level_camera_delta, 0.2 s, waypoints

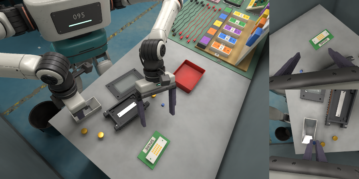R -169 540 234, 0 100 0, 66 0 -75, 12. L 128 534 228, 20 87 -46, -92 0 -40, 114. Base. Camera 613, 6 84 55, 100 -7 0

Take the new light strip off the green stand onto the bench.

R500500500500500500488 L499501446489471493500
